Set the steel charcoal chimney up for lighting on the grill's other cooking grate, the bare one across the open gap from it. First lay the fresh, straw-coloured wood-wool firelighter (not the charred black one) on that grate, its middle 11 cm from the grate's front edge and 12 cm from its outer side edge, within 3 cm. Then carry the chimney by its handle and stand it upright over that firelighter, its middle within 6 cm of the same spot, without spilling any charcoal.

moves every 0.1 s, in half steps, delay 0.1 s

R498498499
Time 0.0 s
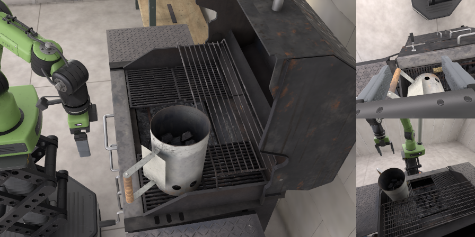C546 R441704421500600500481500598094e387628454

R504506505501500498500
R513518514500500496495
R526536524502502492500
R540552536501502489496
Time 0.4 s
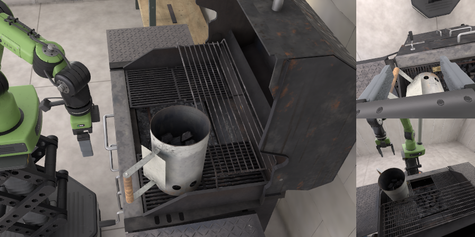C546 R442706422501600500481500598089e388628454

R551564544502502487500
R559570548503504486497
R559574551504504484500
R559574551502504483496
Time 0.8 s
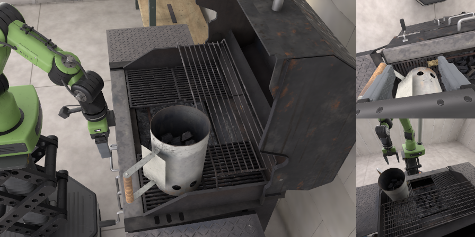C546 R454721432510599502484500599082e394631453

R559576552502502483500
R559576551502502483496
R558572550502502483500
R553564545501504485500
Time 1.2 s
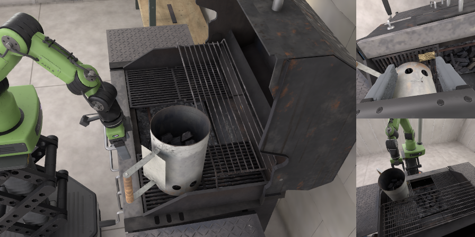C546 R467737443521598503486500599074e404638454

R543550535502502487500
R530536524501502489500
R516520513
R505506507
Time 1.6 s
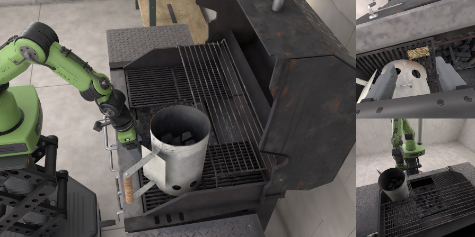C546 R475747450529596504488500599074e412645455

hold
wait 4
R496496498
hold
hold
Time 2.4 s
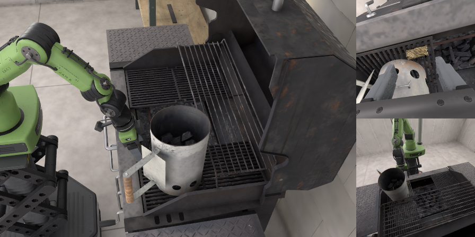C546 R476748450529596503488500599074e412646455

hold
R497502501501498494500
R499510502503496486500
R502524505504496479500
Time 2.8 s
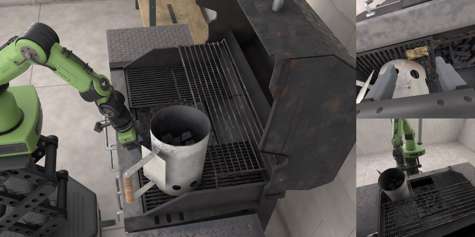C546 R476748450531595504487500599074e412645455

R506540505504496479500
R512552506503498486500
R518560505
R518552505
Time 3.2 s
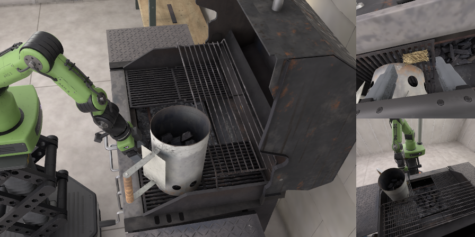C546 R478758451543590507485500599074e415650451

R513538502
R504518500
hold
hold
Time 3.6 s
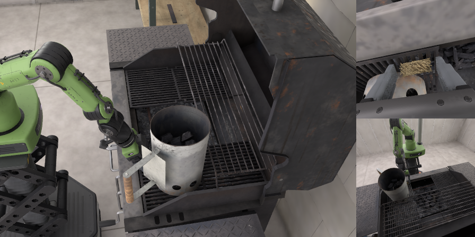C546 R480765452543590507485500599074e420657451

R497498501498500499460
R497498501498500499460
R498498499500500500460
R498496499
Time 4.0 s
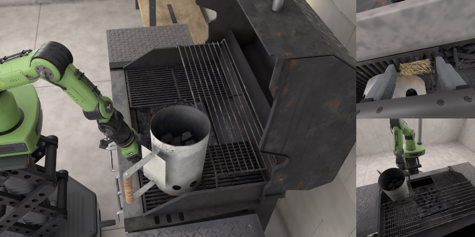C546 R480765452543590506485500599073e420657451

R498496499500500500460
R498498499500500500460
R498498499501500498490
R498498499501500498490
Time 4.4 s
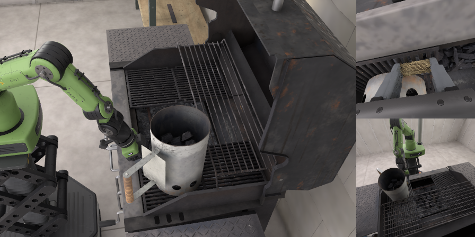C546 R480765452543590507485500599053e420657451

R497496501500500500490
hold
hold
R500498500
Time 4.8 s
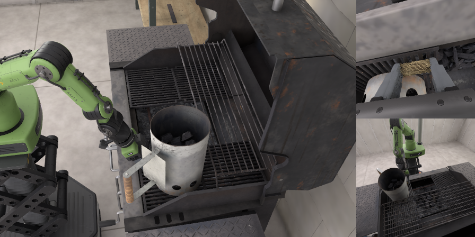C546 R480765452543590507485500599053e420657451

hold
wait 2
R494484499
R492468498
R490452497
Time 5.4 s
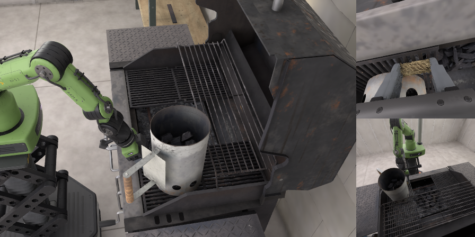C546 R480764452543590507485500599053e419656451

R487448498
R487452498
R491464500
R496480500
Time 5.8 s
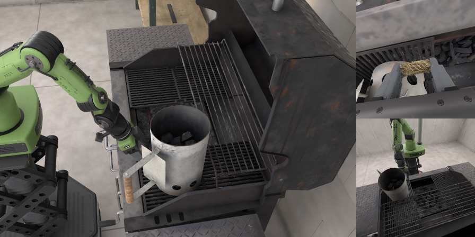C546 R478755451543590507485500599053e414649452

hold
hold
hold
R497498519500498500500
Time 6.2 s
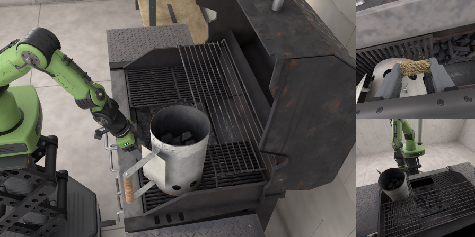C546 R478752451543590507485500599053e413647452

R500498540500494500500
R501496568500492500500
R503496587500492500500
R502498602500490500500
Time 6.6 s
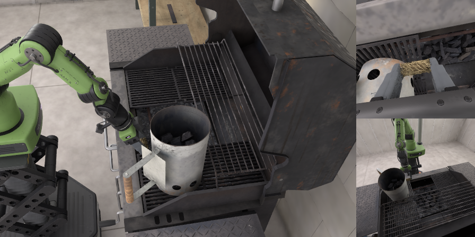C546 R478752461543590509481500598053e414647456

R502498611500488500500
R502498614500488500500
R503498612500488500500
R503498612500488500500
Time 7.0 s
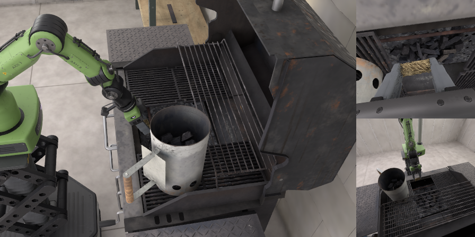C546 R479752485542590512472500596053e416647467

R502496614501488498500
R502496614501488498500e508516554
R503496612500488500500e508518554
R502498611500488500500e508522558
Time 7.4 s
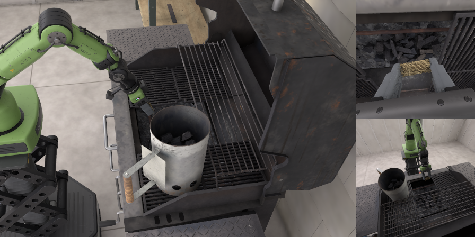C546 R480752508541590516464500593053e418649479

R502496614501488498500
R502498611501488498500
R502498611500490500500
R502506606500490500500
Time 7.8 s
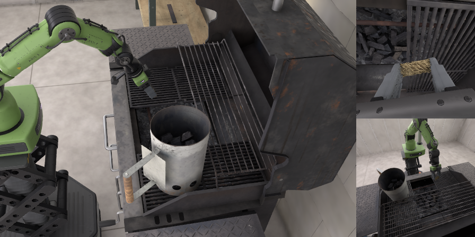C546 R480752532539590519456500590053e419654492

R503516600501490498500
R501532581501494498500
R498544564
R497546537
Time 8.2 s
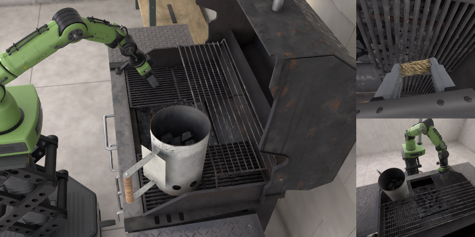C546 R481756550538590521452500588053e419663505

R499538515
R499520502
hold
R497498496
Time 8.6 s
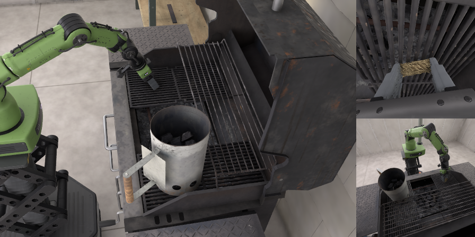C546 R481765556538590521452500588053e420671510

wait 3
R499496497
R500496496
hold
hold
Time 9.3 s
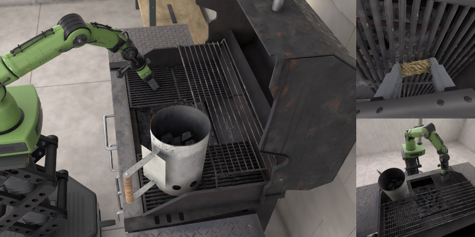C546 R481765556538590521452500588053e421671510

hold
R498496499500500500516
hold
hold
hold
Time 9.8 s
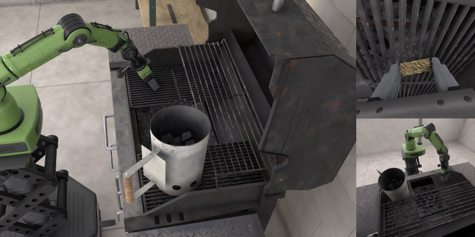C546 R481765556538590521452500588067e421671510

hold
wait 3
R496480494499498502500
R494460486496498503504
R490438475494496504500
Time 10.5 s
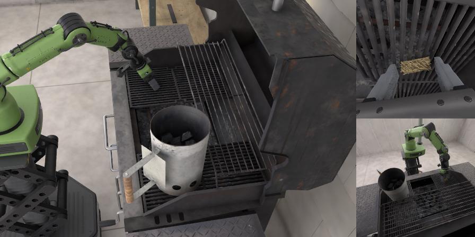C546 R481762555537590521451500587069e420670509

R486426461491492504507
R481426441487488507500
R476436420483484511505
R471456402479480514500
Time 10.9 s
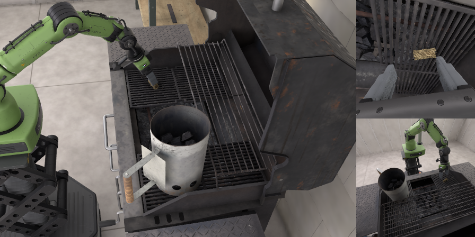C546 R478749546533593516445505584078e417658505

R470470392478476513500
R468480387476474512500
R466480386476474512504
R467480384475474510500
